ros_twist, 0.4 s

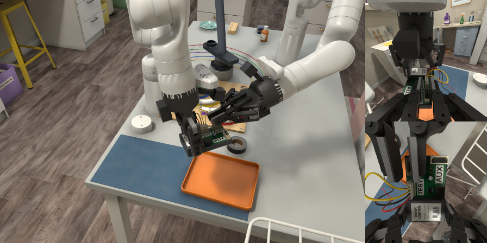R 424 -430 186, 18 12 -98, 96 -25 14, 64. L 419 -346 220, -19 -93 -32, -96 25 -14, 15. Camera 836 -709 670, -64 40 -65, 53 85 0

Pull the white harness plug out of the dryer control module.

right_twist: {linear: {x: 0.000, y: 0.000, z: 0.000}, angular: {x: 0.00, y: 0.00, z: 0.00}}
right_gripper: {position: 0.055}
left_twist: {linear: {x: -0.012, y: -0.056, z: -0.016}, angular: {x: 0.00, y: 0.00, z: 0.01}}
left_gripper: {position: 0.015}
